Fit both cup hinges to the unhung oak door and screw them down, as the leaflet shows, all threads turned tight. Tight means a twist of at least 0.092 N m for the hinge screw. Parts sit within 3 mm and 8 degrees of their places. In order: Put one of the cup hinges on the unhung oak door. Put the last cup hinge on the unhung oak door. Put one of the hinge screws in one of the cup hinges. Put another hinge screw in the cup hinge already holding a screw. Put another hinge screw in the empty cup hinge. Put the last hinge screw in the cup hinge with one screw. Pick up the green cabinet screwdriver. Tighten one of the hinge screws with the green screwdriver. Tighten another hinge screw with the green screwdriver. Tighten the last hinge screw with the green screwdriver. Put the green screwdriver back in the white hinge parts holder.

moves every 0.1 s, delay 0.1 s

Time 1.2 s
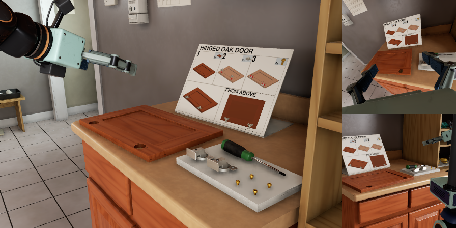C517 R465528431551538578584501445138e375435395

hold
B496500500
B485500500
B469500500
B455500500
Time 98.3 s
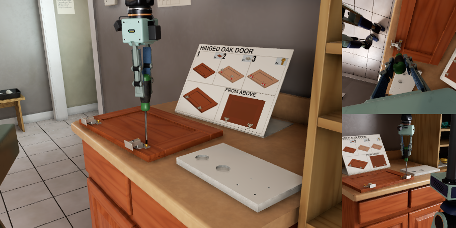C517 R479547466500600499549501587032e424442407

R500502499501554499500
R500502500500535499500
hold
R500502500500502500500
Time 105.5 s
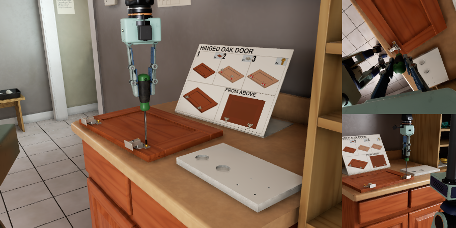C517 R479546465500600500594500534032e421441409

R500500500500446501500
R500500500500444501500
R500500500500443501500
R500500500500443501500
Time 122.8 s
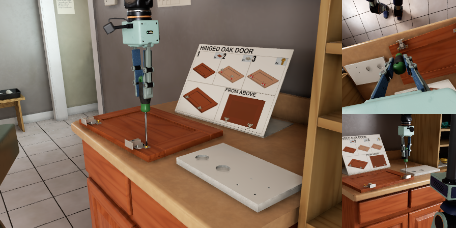C517 R479548466501600499447501585032e424442408

R500504501501538501500
R499504501501538500500
R499504501501538500500
R500503500501538500500
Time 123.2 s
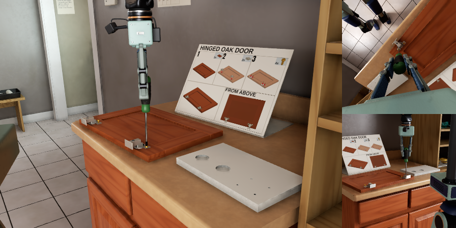C517 R479548466500600499500501600032e423442409

R500503501501536500500
R500500500500488500500
hold
R501500500
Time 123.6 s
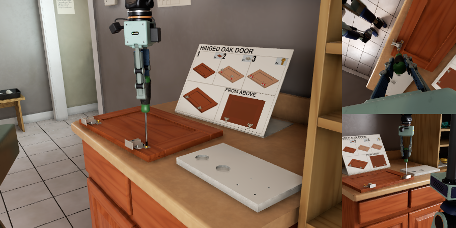C517 R479548466500600499511501599032e422442410

hold
hold
R500502500500513500500
R500503500500524499500
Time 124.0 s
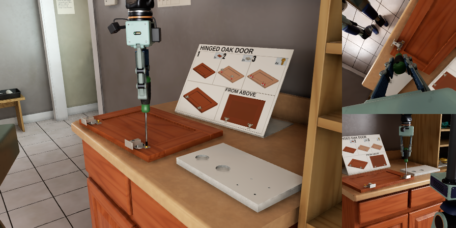C517 R479548466500600499512501599031e423442410

R500503500500518499500
hold
hold
R500502500500496500500
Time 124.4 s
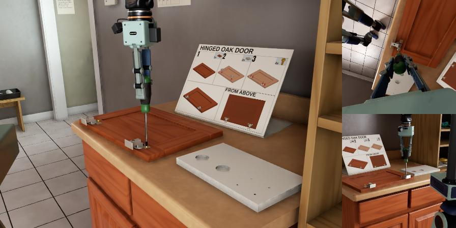C517 R479548466500600499531501595031e422442410

R500500501500491500500
R500495500500492500500
R500490500500494500500
R499488501501483501500
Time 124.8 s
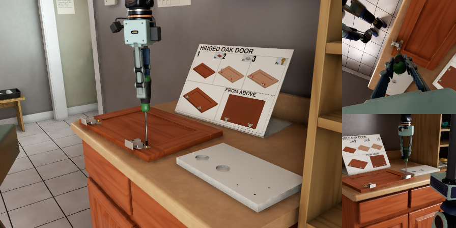C517 R479547466501600499522501598031e422442410

R498488502501468502500
R498489502501455502500
R497490503500449501500
R495493505500446501500
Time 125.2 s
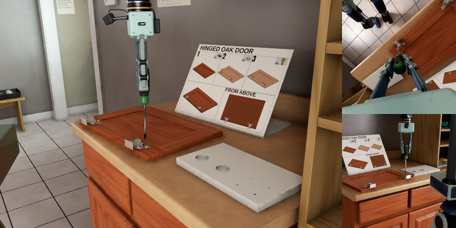C517 R478542467500600500470500595031e421441408

R493496507500446501500
R491497509500445501500
R490498510500445501500
R491500509500446501500
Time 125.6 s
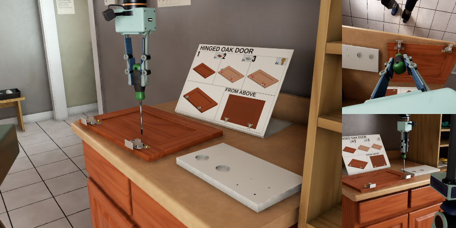C517 R475540470500600500410500544031e421441407

R493502507500446501500
R496504505500446501500
R497506503501445501500
R498506502501446502500
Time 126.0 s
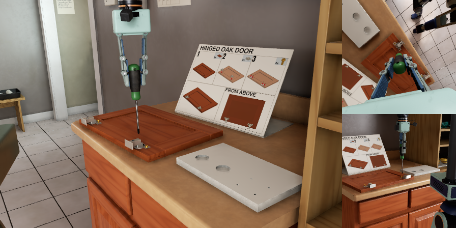C517 R472541473500600500406500465031e423441406

R498504501500446501500e511503494
R499503501500445501500
R500501500500445501500
R500500500500447501500
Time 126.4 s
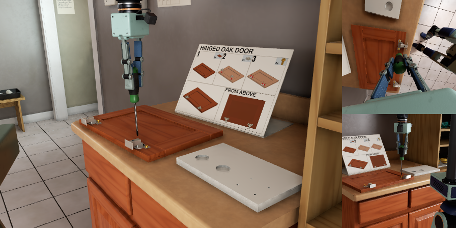C517 R471543473500600500461500408031e427442404

R500500500500450501500
R500500500500468500500
R500500500500488500500
hold
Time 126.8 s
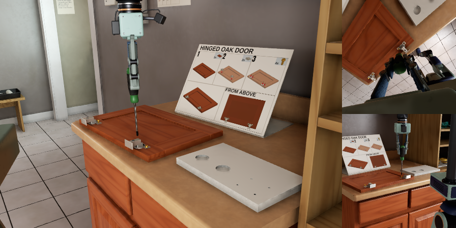C517 R472543473500600500519500402031e430443402

hold
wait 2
R500503501
R501506502
R501508501
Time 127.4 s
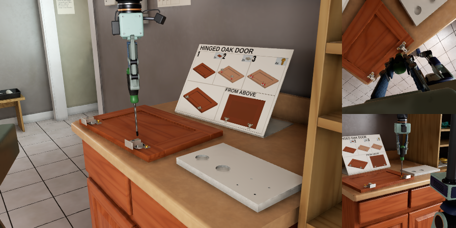C517 R471544473500600500519500402031e430443402

R501507500500503500500
R499504500500523499500
R499502500501545499500
R499502501500556499500
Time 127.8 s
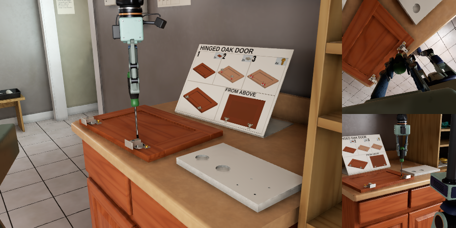C517 R472546473500600500505500400031e431444403

R499502501500558499500
R499502501500558499500
R499503501500558499500
R499503501500558499500
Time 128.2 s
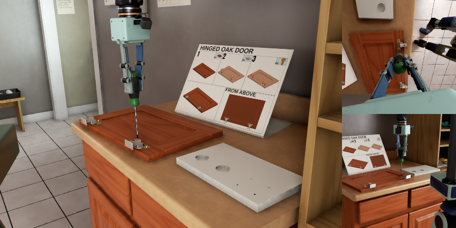C517 R471546474500600500429500429031e427442406

R499502501500558499500
R499502501500559499500
R500502501500558500500
R500502501500558500500
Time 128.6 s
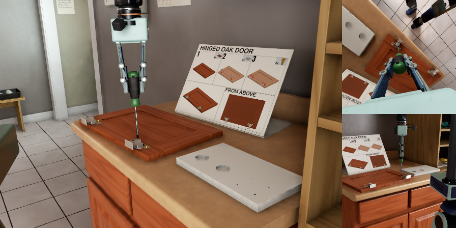C517 R471546474501600500400501507031e424442409

R500502501500558500500
R499502501501557499500
R500502501501558499500
R500502502501559500500
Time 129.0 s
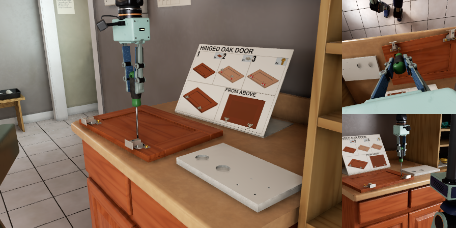C517 R472546474501600499439501580031e422442411

R501502502501556500500
R500502501501542500500
R500501501501528499500
R500501501501521499500
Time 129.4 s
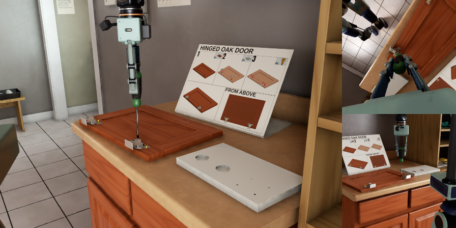C517 R472547475500600499512501599031e420442413

R500502501501519500500
R501501501501519500500
R500502501501522499500
R500502500501535499500
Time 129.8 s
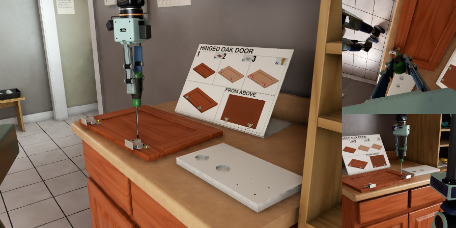C517 R472547475500600499541501591031e420442414

R501502500501549499500
R501502500500555499500
R500502500500554499500
R500501499500535499500
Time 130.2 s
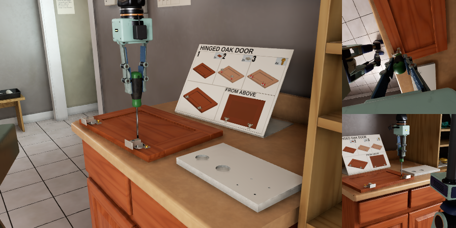C517 R472547474500600500588501548031e418442415

hold
hold
R500501500500500500500
hold
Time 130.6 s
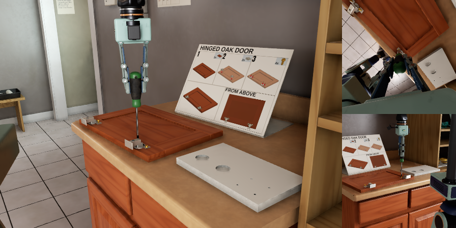C517 R472547474500600500598500520031e418441416

R500497500
R500493500500496500500
R499493500500476500500
R499497500500455501500
R500500500500445501500
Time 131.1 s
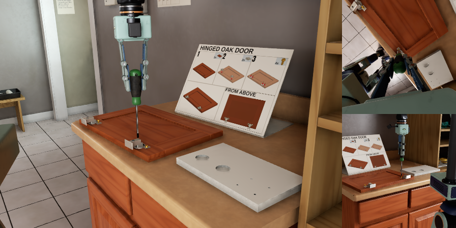C517 R472545474500600500594500534031e417441415

R501500500500443501500
R500499499500443502500
R499499499500443502500
R500500499500443501500
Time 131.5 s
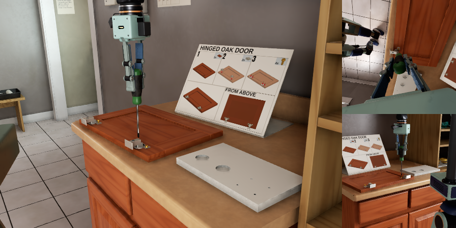C517 R472545474500600500538500592031e419441413

R500500499500444501500
R499500500500443501500
R500500500500442502500
R500500500500442502500
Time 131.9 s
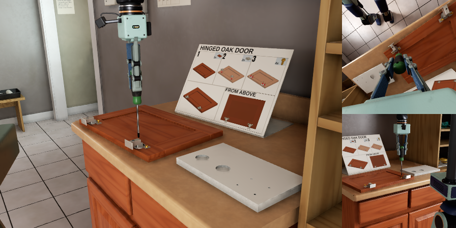C517 R472545474500600500456500590031e420441411

R500500500500442501500
R500500500500443501500e506501492
R499500499500444501500
R500500499500443502500
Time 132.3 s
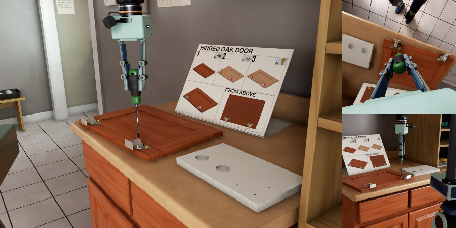C517 R472545474500600500403500524031e423442409

R500500500500443501500
R500500500501443501500
R500500499500443501500
R500499499500444501500
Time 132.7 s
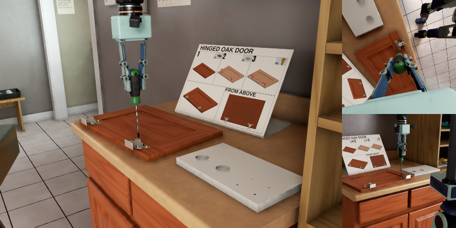C517 R472545474500600500418500443031e425442407

R500499500500444501500
R500500500500443501500
R500500500500446501500
R500500500500466501500
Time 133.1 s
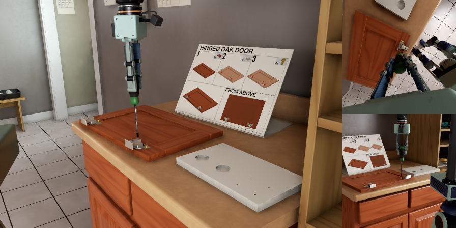C517 R472545473500600500489500401031e428443404

hold
R500500500500498500500
hold
hold
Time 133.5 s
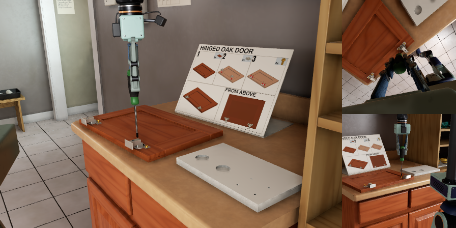C517 R472545473500600500519500402031e429443403

R500505500
R500510500500504500500
R499508500500524500500
R498503500500545499500
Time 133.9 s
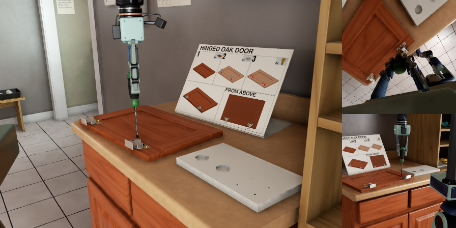C517 R472547473500600500517500401031e430444404

R498503500500556499500
R498503500500557499500
R499503500500558499500
R499503501500557500500
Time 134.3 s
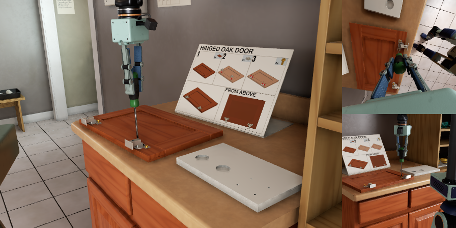C517 R471547473500600500446500416031e426442406

R499503502500558500500
R499503501500558499500
R499503501500558499500
R499503501500558500500
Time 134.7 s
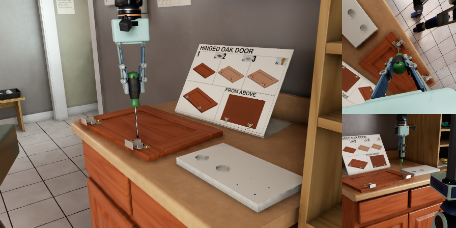C517 R471547474501600500401501486031e423442409

R500503502500558500500
R499503502500558500500
R500503501501558500500
R500503501501558500500
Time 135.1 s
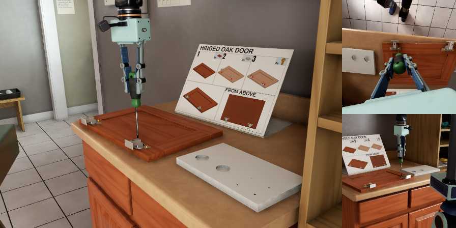C517 R471547475501600499424501565031e422442411

R501503501501558500500
R501503502501558499500
R501503501501558499500
R501503501501558499500
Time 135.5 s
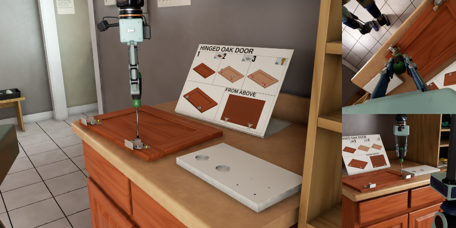C517 R472547475500600499500501600031e420442414

R501503500501558499500
R501503500501557498500
R500503499501558498500
R501503499500555499500
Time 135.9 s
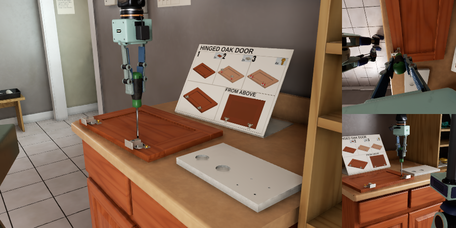C517 R472547474500600499575501566031e418442416

R501503500500535499500
R500503500
hold
hold
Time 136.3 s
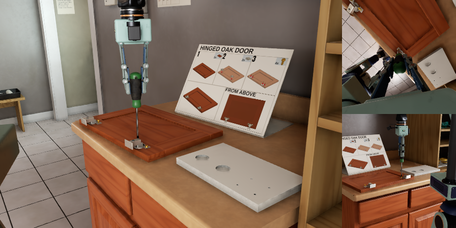C517 R472547474500600499598500520031e417442417

R500498500
R500493500500497500500
R500493500501477500500
R500496500501455501500
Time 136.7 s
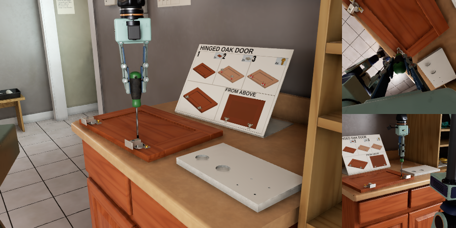C517 R472546474500600500598500521031e417441416

R500500499500444501500
R500500500500443501500
R499500500500443501500
R500499500500444501500
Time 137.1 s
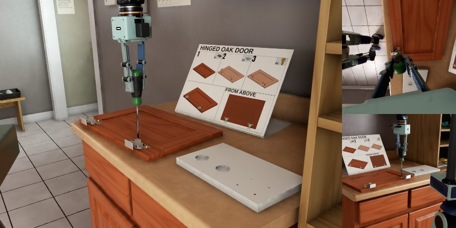C517 R472545474500600500556500583031e418441414

R500500499500443502500
R500500499500443502500
R500500500500443501500
R499500500500442501500
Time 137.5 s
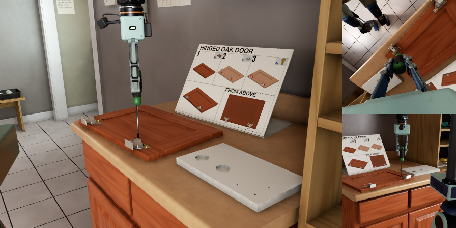C517 R472545474499600500476500597031e420441412

R499500500500442501500
R500500499500443501500
R500500499500443501500
R499500500500443501500
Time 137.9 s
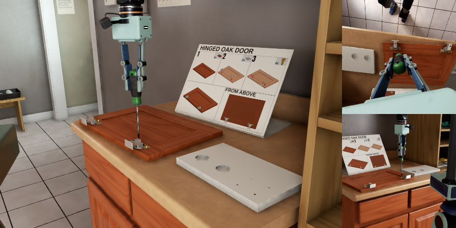C517 R472545474500600500411500545031e421441411

R499500500500443501500e507501493
R500500499500442501500
R500500499500443501500
R500499500500443501500
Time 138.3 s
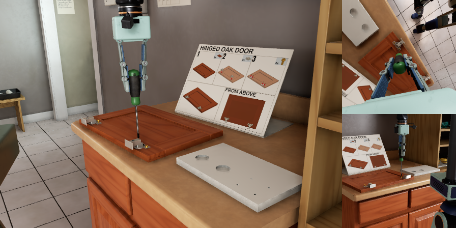C517 R472545473500600500408500462031e424442408

R500499500500442501500
R500500499500442501500
R500500499500444501500
R500500500500447501500
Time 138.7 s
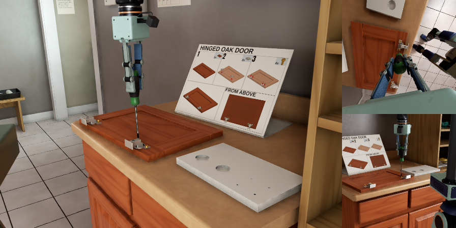C517 R472545473500600500468500405031e426442406

R500500500500467501500
hold
R499500501500498500500
hold
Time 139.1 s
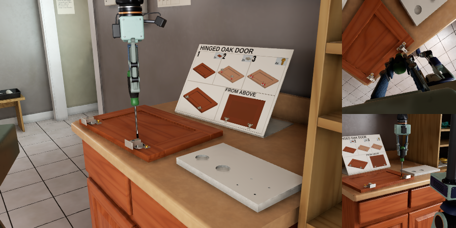C517 R472545473500600500519500402031e428443404

R500500500
hold
hold
hold
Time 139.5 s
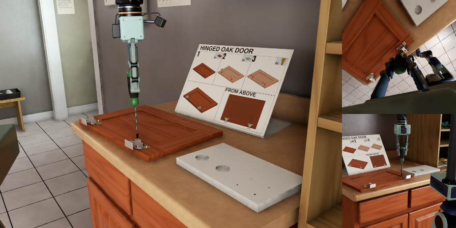C517 R472545473500600500519500402031e428443404

R500504500
R500508501500504500500
R500507501500523500500
R499503500500545499500
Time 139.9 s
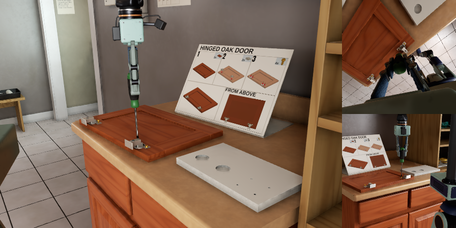C517 R472547473500600500513500401031e429443404

R498503500501555499500
R498503501500557499500
R499503502500557499500
R499502502500558499500
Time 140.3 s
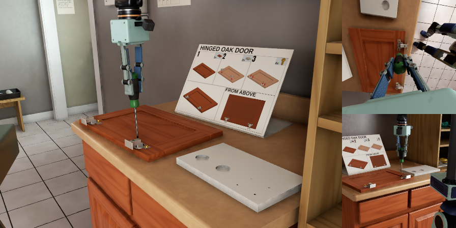C517 R471547474500600500437500422031e426442407

R499502501500558499500
R499502501500558499500
R500502501501558500500
R500502501501557500500
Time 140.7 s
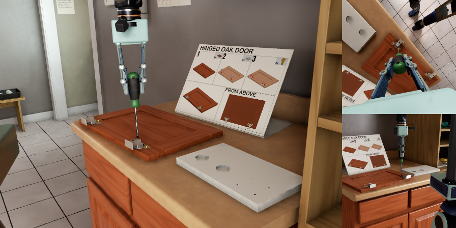C517 R471547474501600500400501496031e423442410

R500502502500558500500
R500502502500558500500
R500502501501559500500
R500502501501558499500
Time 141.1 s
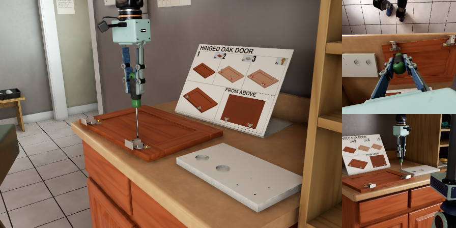C517 R472547475501600499432501573031e421442412

R500502502501558499500
R500502502501555500500
R500502501502542500500
R500502501502527500500
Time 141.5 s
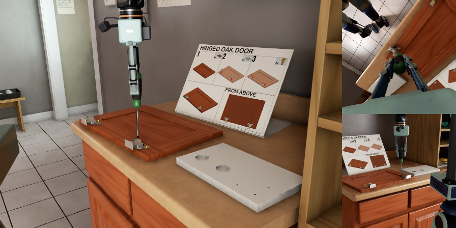C517 R472547475500600499507501600031e420442415

R500502501501520499500
R501502501501520499500
R501502501501520500500
R501502501501522500500
